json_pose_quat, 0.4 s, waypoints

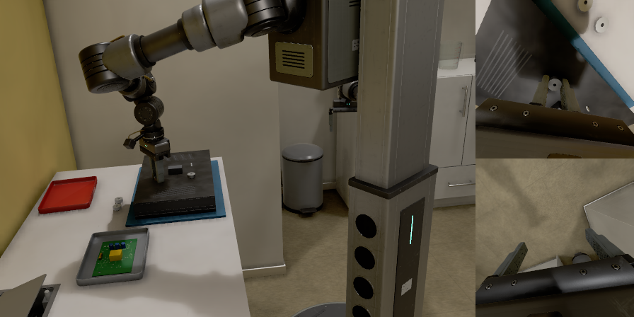R 425 -503 24, 0 0 -100, 74 68 0, 110. L 470 336 76, 0 0 -100, 100 -7 0, 23. Base. Camera -717 955 645, 73 -57 -37, -63 -77 -6
{"right": {"position": [0.425, -0.503, 0.024], "rotation": [0.000, -0.402, -0.915, 0.000], "gripper": 0.110}, "left": {"position": [0.470, 0.336, 0.076], "rotation": [0.001, -0.731, -0.682, -0.001], "gripper": 0.023}, "base": [0.000, 0.000, 0.000]}

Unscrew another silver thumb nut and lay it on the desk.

{"left": {"position": [0.470, 0.336, 0.074], "rotation": [0.001, -0.333, -0.943, -0.001], "gripper": 0.020}}
